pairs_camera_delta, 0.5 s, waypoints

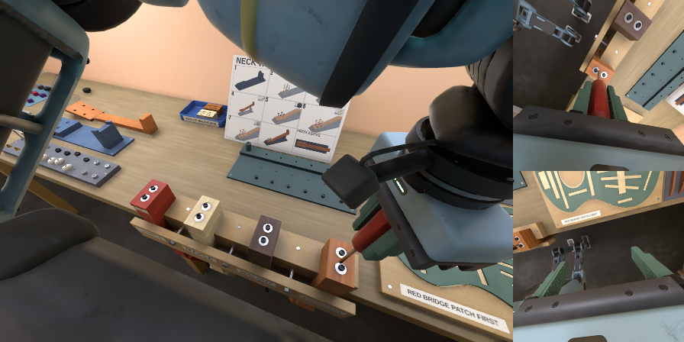R 404 125 83, 0 67 75, 94 25 -23, 110. L 141 83 232, -1 67 74, 2 -74 67, 26. Base. Head 20 48. Camera 448, 0 -67 -74

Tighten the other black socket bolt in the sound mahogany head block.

R: position x=+0 y=+0 z=+0 | L: position x=-1 y=-1 z=+1 rotation rx=+0.4 ry=-34.6 rz=-38.5 grip=-26 | base forward=+0 left=+0 turn_left=+0.0 | head pan=-0.1 tilt=+0.0
